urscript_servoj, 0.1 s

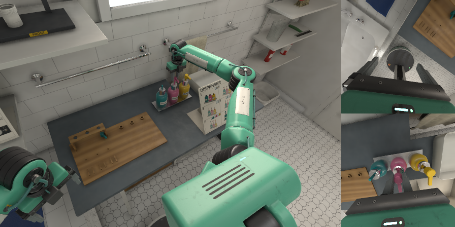R joints 111 75 -115 70 -84 87 -163, 555 -697 206, 1 0 -100, -40 -92 0, 22. L joints 111 38 -85 117 -67 99 -99, 454 121 371, 0 0 -100, 0 -100 0, 110. Torso joints 599. Base. Camera 149 98 957, 29 -56 -78, -84 -54 8
servoj([1.9302, 1.3131, -2.0050, 1.2191, -1.4601, 1.5117, -2.8508]) # right
rq_move(203) # right
servoj([1.9369, 0.6630, -1.4769, 2.0343, -1.1670, 1.7199, -1.7262]) # left
rq_move(0) # left
set_torso([0.599])
set_base([0.000, 0.000, 0.0000])

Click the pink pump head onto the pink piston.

servoj([1.9043, 1.3115, -2.0073, 1.2174, -1.4555, 1.4837, -2.8518]) # right
rq_move(255) # right
servoj([1.9367, 0.6618, -1.4773, 2.0329, -1.1674, 1.7200, -1.7265]) # left
set_base([0.000, 0.000, 0.0003])
